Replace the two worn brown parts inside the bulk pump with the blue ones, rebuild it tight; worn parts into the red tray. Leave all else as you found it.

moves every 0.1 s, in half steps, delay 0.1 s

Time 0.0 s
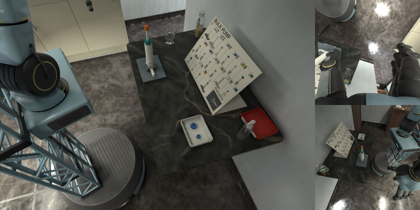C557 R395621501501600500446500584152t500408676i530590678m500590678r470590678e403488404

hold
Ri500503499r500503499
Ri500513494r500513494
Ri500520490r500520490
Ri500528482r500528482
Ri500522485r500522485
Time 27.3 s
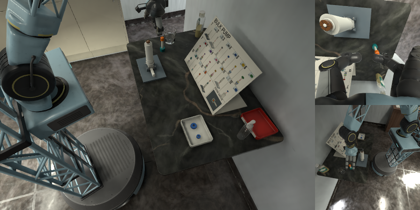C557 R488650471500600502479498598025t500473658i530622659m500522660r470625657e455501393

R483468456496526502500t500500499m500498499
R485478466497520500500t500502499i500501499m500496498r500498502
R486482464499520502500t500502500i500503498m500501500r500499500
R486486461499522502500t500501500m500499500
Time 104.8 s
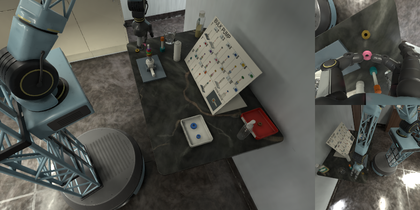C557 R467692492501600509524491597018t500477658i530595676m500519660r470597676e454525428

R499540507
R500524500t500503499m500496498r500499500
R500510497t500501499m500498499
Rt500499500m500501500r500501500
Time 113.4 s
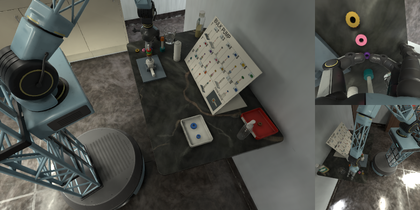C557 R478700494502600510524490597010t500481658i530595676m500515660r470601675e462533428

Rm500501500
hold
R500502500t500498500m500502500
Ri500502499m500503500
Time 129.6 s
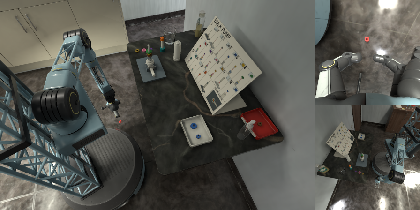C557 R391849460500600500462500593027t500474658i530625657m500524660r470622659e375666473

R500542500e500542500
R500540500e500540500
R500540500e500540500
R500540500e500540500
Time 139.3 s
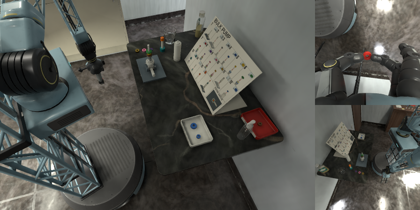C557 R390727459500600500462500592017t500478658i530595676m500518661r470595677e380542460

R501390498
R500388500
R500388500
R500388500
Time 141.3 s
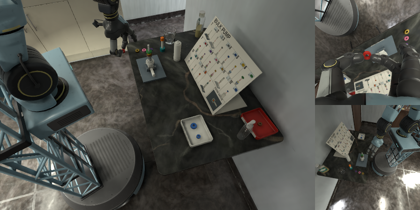C557 R454647427504600503537495593015t500479658i530595676m500517661r470595677e416480374

R603492449501536498500
R591498457501530498500
R573504465500524497500
R555510473500518497500
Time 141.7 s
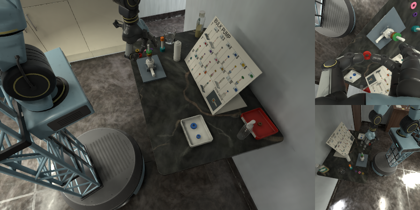C557 R473647417505600504557494582015t500479658i530595676m500517661r470595677e422481372

R548528478501516498500
R555560473503518497500
R564584469503520497500
R566594467501522498500
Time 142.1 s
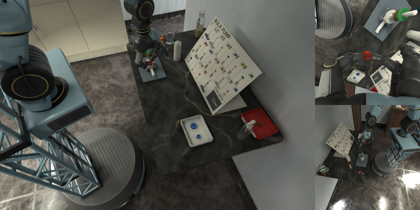C557 R485659411506600504568492573015t500479658i530595676m500517661r470595677e437487377

R566598467501522498500
R566600467503522497500
R566598467503522497500
R566596467503522497500
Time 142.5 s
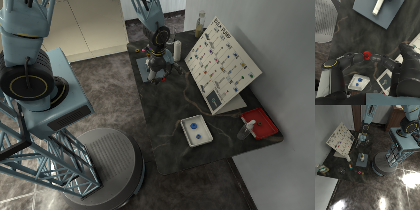C557 R500680404507600505580492560015t500479658i530595676m500517661r470595677e461501383

R556590472503520497500
R537578482503512497500
R518560492500506497500
R504538498
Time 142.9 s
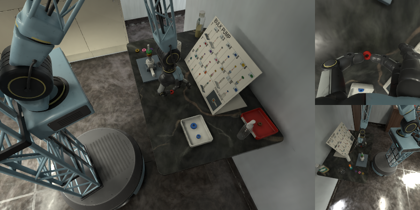C557 R508697399508600505585491551015t500479658i530595676m500517661r470595677e477516384

R502520501t500502499m500496498
R500506500501500498500t500501500m500499500
Rt500499500m500501500
hold
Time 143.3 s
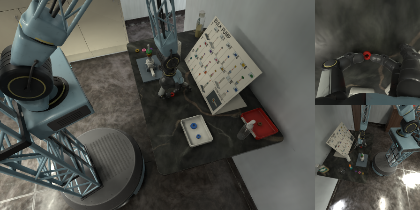C557 R508700399509599505585490551016t500479658i530595676m500517661r470595677e479518385

Rt500498500m500502500
Rt500496500i500512494m500505500r500512493
Rt500498500i500519489r500517491
Ri500523486r500520488
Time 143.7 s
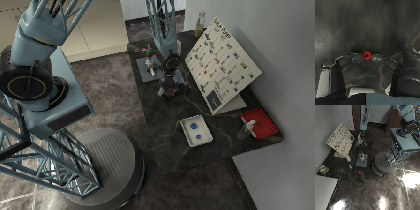C557 R508700399509599505585490551022t500476658i530604672m500521661r470604672e479518385

Ri500516489m500501499r500516489
Ri500512491r500513490
Ri500507494r500509492
Rr500506495
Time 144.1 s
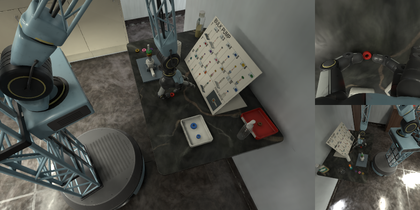C557 R508700399509599505585490551023t500476658i530623659m500522660r470622660e479518385

hold
Ri500503497
hold
R500494500
R500482500
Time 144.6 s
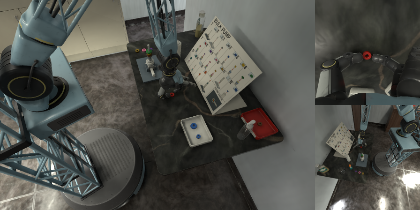C557 R508699399509599505585490551023t500476658i530622660m500522660r470625657e479517385

R495462506500498500500t500497500m500503500
R489438519500492500500t500495500m500505500
R479424537499484502500
R468422555496476502500
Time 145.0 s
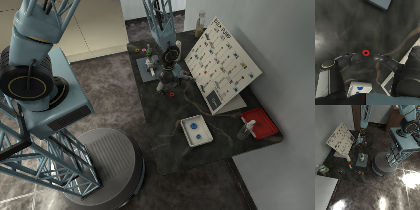C557 R506687403509599505582490557031t500472658i530622659m500526660r470625657e469508384

R459426568495470503500
R455428573495468503500e431456509
R457428571495468503500
R460428571496468505500
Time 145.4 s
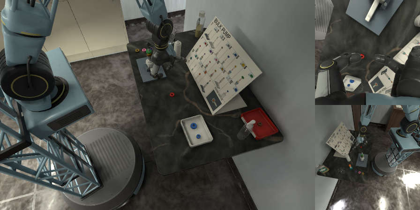C557 R497671418506600503566494575033t500471658i530622659m500527660r470625657e453497387

R458430572496470505500
R458430572496470505500
R459432568497470503500
R465444559499474504500
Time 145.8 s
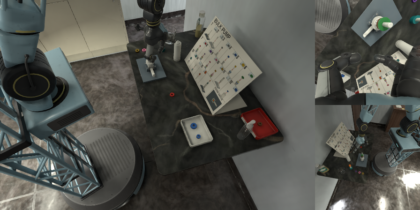C557 R488656434504600501547497588033t500471658i530622659m500527660r470625657e441491385

R471460549499478504500
R479478540499482504500
R477490538497484503500
R473498546497480503500
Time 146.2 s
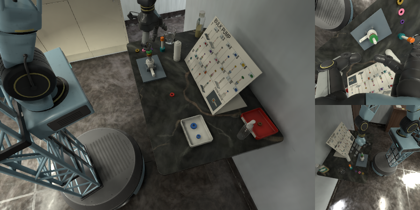C557 R482650444501600500534499594033t500471658i530622659m500527660r470625657e438490386

R475506544500482503500
R485518527500488503500
R493520508
R499512502
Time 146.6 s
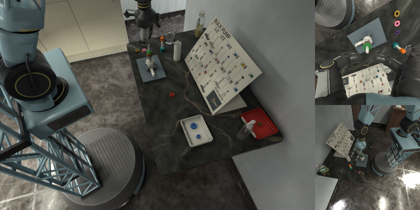C557 R479653450500600499524501597033t500471658i530622659m500527660r470625657e440492390

hold
hold
hold
hold
hold
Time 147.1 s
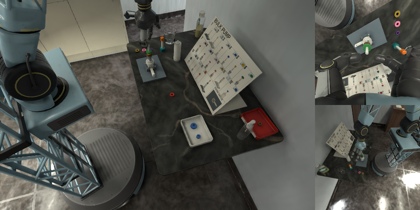C557 R479653450500600500524500597033t500471658i530622659m500527660r470625657e440492390

hold
R500512500
R500528500
R500548500
R500560500
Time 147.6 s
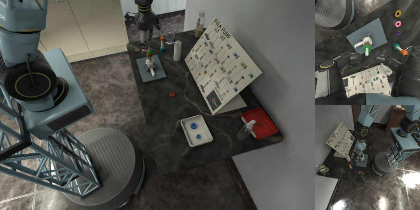C557 R479657450500600500525500597033t500471658i530622659m500527660r470625657e443495394

R500552500
R500532500
R500514497
hold
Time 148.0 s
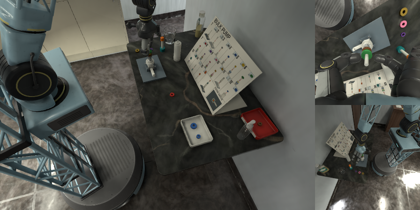C557 R479667450499600500524501597033t500471658i530622659m500527660r470625657e447499398

R500500500
Rt500503500i500503497m500499500
Rt500507500m500495500
Rt500506500
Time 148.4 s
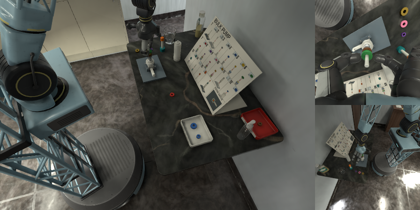C557 R479667450500600500524500597030t500473658i530622660m500526660r470625657e447499398

Ri500503497m500495500
Rt500498500m500495500
Rt500498500m500499500
Rt500501498i500502498m500497498r500497502
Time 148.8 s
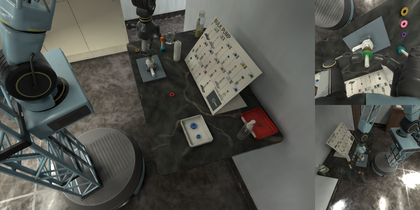C557 R479667450500600500524500597024t500474658i530621660m500521660r470625657e447499398

R500500500t500503498i500497502m500496497r500493506
Rt500505498i500494505m500494498r500493506
Ri500493506r500492506
Ri500495504r500492506
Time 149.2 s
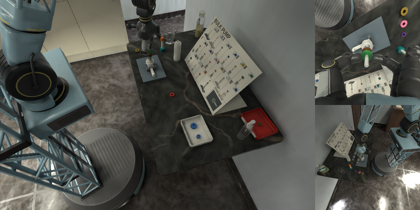C557 R479667450500600500524500597024t500474658i530614666m500521660r470617663e447499398

Ri500495503r500492506
Rr500492505
R500498500i500498502m500494497r500492505
R500482500r500492505
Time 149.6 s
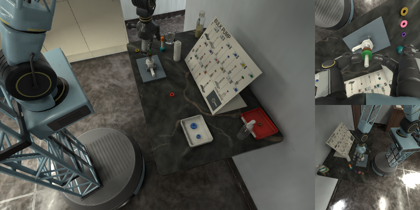C557 R479667450500600500524500597024t500474658i530605672m500521660r470607670e447499398

R500462500r500492505
R500430500i500500499r500492504
R500412497t500504498i500497502r500495502
R507424485501506498500i500495503r500497501
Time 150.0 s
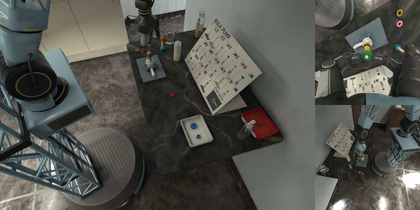C557 R479653450500600500524500597024t500474658i530606671m500521660r470598675e440492390

R518452470501516498500i500494503r500497501
R533494447501530498500i500497501
R545530427503540497500i500498501
R544562425503542497500i500496502
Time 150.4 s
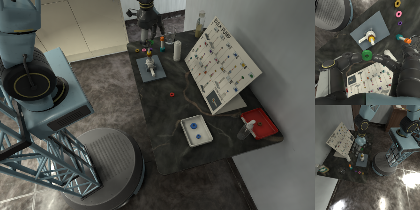C557 R485651439502600501544498590024t500474658i530601673m500521660r470596676e438489385

R542580430503538497500
R538588435504534495500
R537592436504534495500
R537592436504534495500i500498501
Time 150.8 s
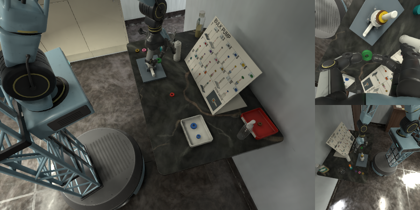C557 R493669424505600503567494574024t500474658i530598675m500521660r470595676e450496388

R538592438504532495500
R535590438504532495500
R534588442504530495500
R524578460503520497500
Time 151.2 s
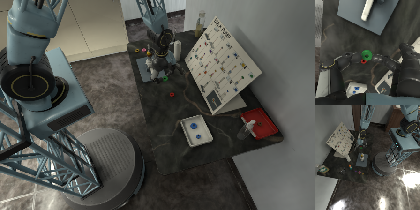C557 R501689411508600505583491555024t500474658i530596676m500521660r470595676e467509391

R511564481501510498500
R502542494
R500524500t500503499m500495498
R500510500t500501499m500498499
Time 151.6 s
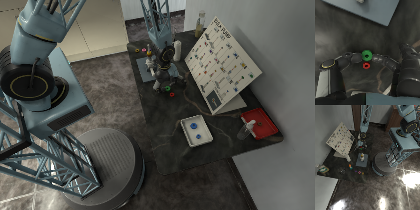C557 R502699409508600505585490551024t500474658i530596676m500521660r470595676e475517393

Rt500499500m500501500
hold
Rt500498500m500502500
Rt500497500i500508496m500504500r500508496
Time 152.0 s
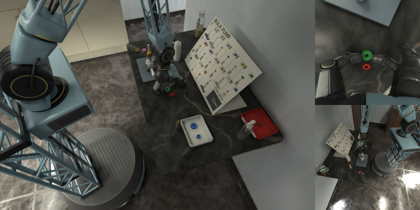C557 R502700409509600505585490552026t500473658i530596676m500522660r470595676e475517394

Rt500498500i500516490r500516491
Rt500499500i500521487r500517490
Ri500519487r500516490
Ri500513490r500513491
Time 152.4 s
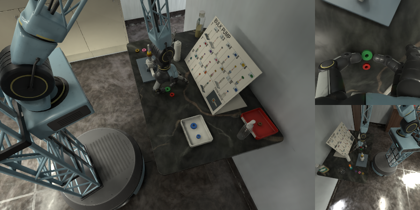C557 R502700409509600505585490552031t500472658i530616664m500525660r470612666e475517394

Ri500507494r500510492
Rt500501500i500504496r500508494
hold
R500498500i500502498
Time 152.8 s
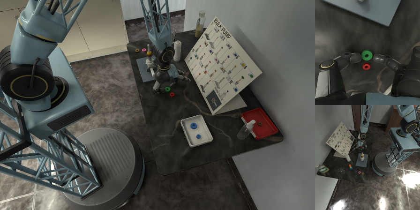C557 R502700409509600505585490552030t500472658i530623658m500526660r470624657e475517394

R500486500
R499470502t500502500m500498500
R491444513500494500500t500501500m500499500
R484422528499486502500t500502499i500497503m500496498r500498502
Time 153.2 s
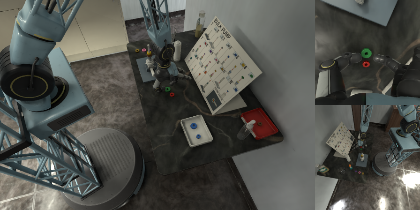C557 R502693410509599505584490553028t500473658i530624657m500525660r470624657e470512392

R473412546496476502500t500502500i500501500m500498500r500500499
R464412559495468503500t500501500i500500501m500498500r500499500
R459414565495464503500t500502499i500496504m500496499r500497502
R462414565495464503500t500501500i500500499m500499500r500503497
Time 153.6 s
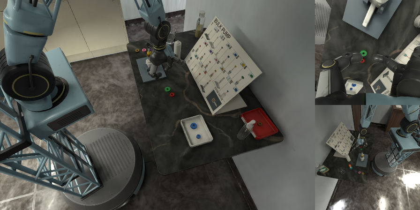C557 R495674421507600504570493571024t500475658i530623658m500522659r470619662e453499390

R461414567496464505500i500500499m500498500r500505496
R462418565496466505500i500503497m500501501r500507494
R464426559496468505500m500501501r500505496
R468438552496472505500r500504496
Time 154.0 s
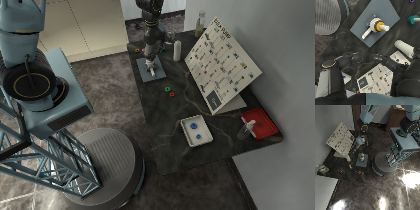C557 R487656435504600502550496587023t500475658i530624657m500521660r470622659e440491386

R475460544497478503500r500502498
R480480538499480504500
R475492544499476504500
R472500550499472504500
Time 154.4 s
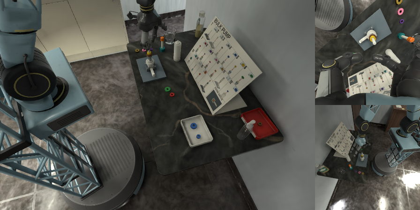C557 R482650445502600501534499594023t500475658i530625657m500522660r470624657e438490386

R479512537497480503500
R491522519499490502500
R496518505
hold
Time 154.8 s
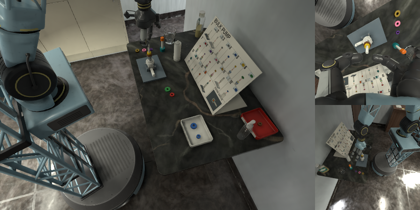C557 R479653450500600499524501597023t500475658i530625657m500522660r470624657e440492391

hold
hold
hold
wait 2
R500514500
